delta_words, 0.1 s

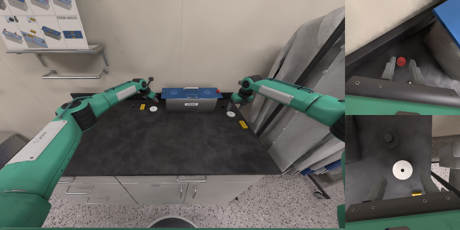R 411 477 601, -2 98 18, 100 0 10, 72. L -132 504 742, 36 84 41, 74 1 -67, 31. Base. Head 0 41. Camera 537, 0 66 75, 100 0 0

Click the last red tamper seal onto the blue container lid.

R down 5 L down 2 away 1 B500500500
